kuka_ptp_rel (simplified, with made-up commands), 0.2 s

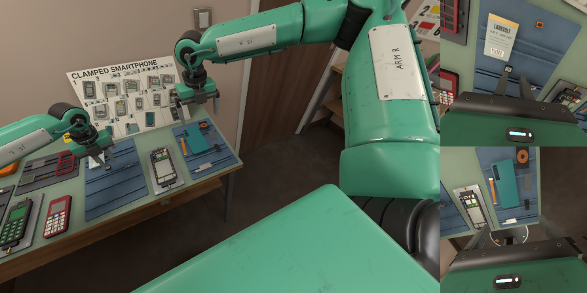R joints 121 36 -117 104 -69 77 -119, 566 -171 197, 0 -1 -100, -1 -100 1, 110. L joints 85 36 -92 87 -93 85 -117, 648 188 48, -2 0 -100, 18 -98 0, 26. Torso joints 584. Base. Camera 126 -34 552, 60 -29 -75, -44 -90 0

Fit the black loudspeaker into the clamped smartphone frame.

L: PTP_REL {A1 -0.81, A2 1.36, A3 -0.33, A4 0.48, A5 -1.21, A6 -1.58, A7 -6.33}
